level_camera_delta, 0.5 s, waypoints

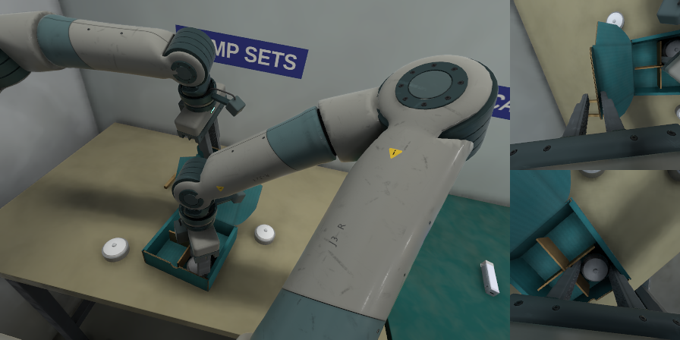R -59 560 316, 0 100 0, 41 0 -91, 59. L -58 376 515, 12 94 32, -33 34 -88, 25. Camera 585, 8 63 77, 99 -13 0

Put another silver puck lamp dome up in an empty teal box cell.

R511425499501494499500 L483440470498497499500
